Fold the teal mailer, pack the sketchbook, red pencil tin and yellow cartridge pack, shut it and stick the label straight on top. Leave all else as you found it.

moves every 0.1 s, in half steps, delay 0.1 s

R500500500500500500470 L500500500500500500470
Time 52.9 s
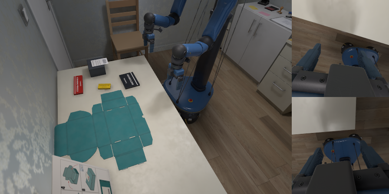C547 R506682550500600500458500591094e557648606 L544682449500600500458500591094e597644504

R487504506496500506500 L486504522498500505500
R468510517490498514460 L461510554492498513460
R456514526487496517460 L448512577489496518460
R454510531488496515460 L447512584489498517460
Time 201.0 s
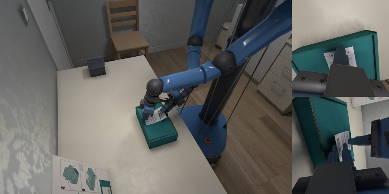C547 R522681391431551449450415483013e577639498 L499685385483598502511500599000e584611405

hold
R495502498
hold
R495502498
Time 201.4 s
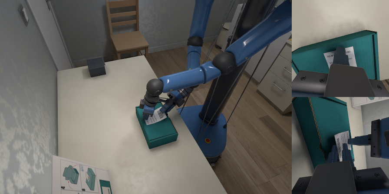C547 R521681391431551449450415483013e577639498 L499685385483598502512500599000e584611405

hold
hold
R505496502
R511488509
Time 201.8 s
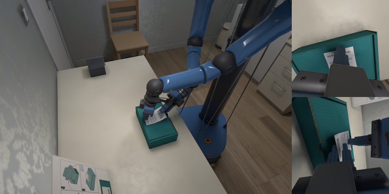C547 R521681391431551449450415483013e577639498 L499685385483598502512500599000e584611405

R523480517
R534476524500498500503
R541492522499492504500
R546514518500486506537 L502512499
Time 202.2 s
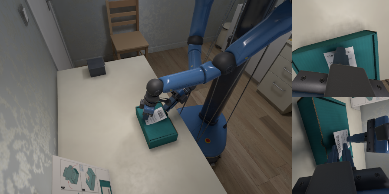C547 R526676395431551449450415483013e578639503 L499685385483598502512500599000e584611405

R548524515499480509500 L502500499
R544522512497480510500 L506486500
R528512507498488507500 L524480509
L548484517
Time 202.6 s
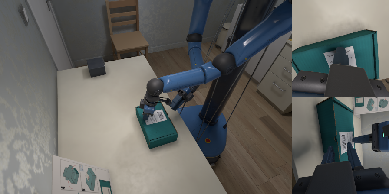C547 R537680398435546440458412478040e579639512 L500684385483599502512500599000e586612405

R503500501500498500500 L546502516
L529518509
L512526504
L503524501
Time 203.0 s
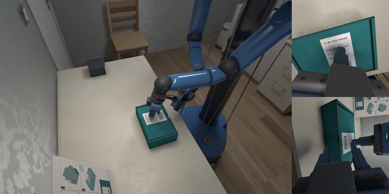C547 R538681398436545438460411477050e579639513 L508684388483598502512500599000e595620408

L500516500
L503512501
L503500501
L505486502
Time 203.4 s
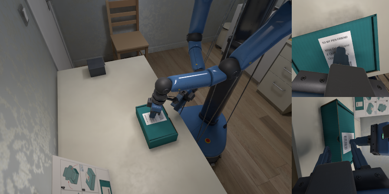C547 R538681399436545438460411477050e579639513 L508685388483598502512500599000e595621408

L524478509
L546482518
L546502516
L531518510
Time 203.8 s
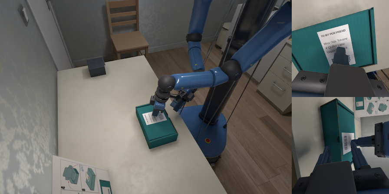C547 R538681398436545438459412477050e579639513 L513683390483598502512500599000e601625410

L512524504
L502524499
hold
L500510500
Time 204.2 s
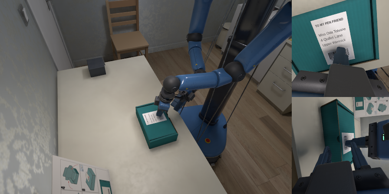C547 R538681398436545438459411477050e579638513 L517686391483598502512500599000e605627411

L500490500
L501466496500498500512
L507446477
L518444454500500500531
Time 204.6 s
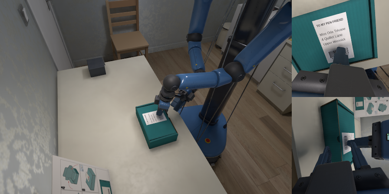C547 R538681398436545438459412477050e579639513 L517683391483598502511500599000e605627411

L525456432
L528470416500500500540
L530478409500500500527
R499500498 L530482416
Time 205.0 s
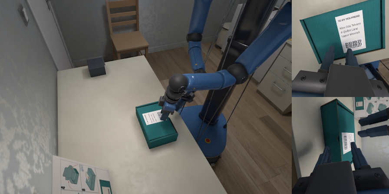C547 R538681398436545438459411477050e579639513 L523672374482598502511500599045e606627404

L518488449
L505494483
hold
hold
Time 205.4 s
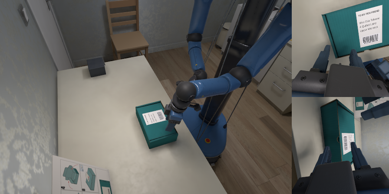C547 R538681398436545438459412477050e579639513 L526670365482598502511500599050e606626401

hold
hold
R502500499 L500502500
L500502500
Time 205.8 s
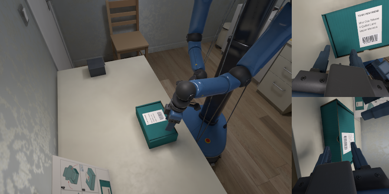C547 R538681398436545438459412477050e579639513 L526670365483598502511500599050e606626401

R503498501 L501502502
hold
hold
hold
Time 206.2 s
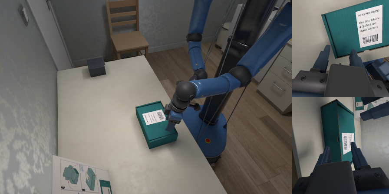C547 R538680398436545438459411477050e579639513 L526671365483598502511500599050e606626401

hold
hold
hold
hold
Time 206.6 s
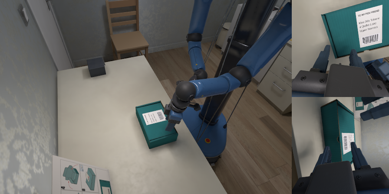C547 R538681398436545438459412477050e579639513 L526671365483598502511500599050e606626401

hold
hold
hold
hold
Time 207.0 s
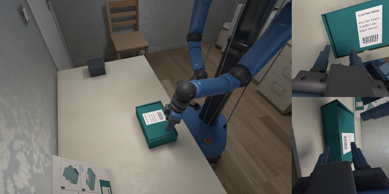C547 R538680398436545438459412477050e579639513 L526671365483598502511500599050e606626401

done
